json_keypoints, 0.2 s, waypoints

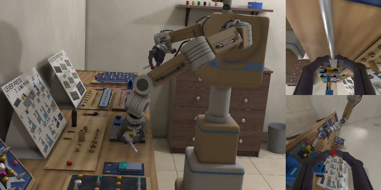R 345 58 301, 29 91 -31, 36 20 91, 11, tips 0 -15 145, 0 13 146. L 427 355 38, 9 -54 -83, 98 19 -1, 14, tips 0 15 145, 0 -16 145. Base. Camera 421 1683 562, -3 -97 -24, -100 1 5
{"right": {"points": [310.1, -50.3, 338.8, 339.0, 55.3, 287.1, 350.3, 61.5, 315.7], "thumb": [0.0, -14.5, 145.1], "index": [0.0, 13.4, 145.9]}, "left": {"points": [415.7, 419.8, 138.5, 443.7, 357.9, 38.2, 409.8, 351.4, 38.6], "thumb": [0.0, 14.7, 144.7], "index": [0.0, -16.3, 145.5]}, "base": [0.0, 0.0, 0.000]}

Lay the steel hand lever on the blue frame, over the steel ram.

{"right": {"points": [310.2, -50.4, 338.8, 341.0, 56.3, 292.2, 348.4, 60.3, 310.7], "thumb": [0.0, 4.7, 135.6], "index": [0.0, -17.4, 128.9]}, "left": {"points": [416.9, 420.8, 143.3, 437.4, 356.8, 43.4, 417.3, 353.0, 43.8], "thumb": [0.0, -20.6, 121.1], "index": [0.0, 32.9, 107.4]}, "base": [-0.1, 0.0, 0.000]}
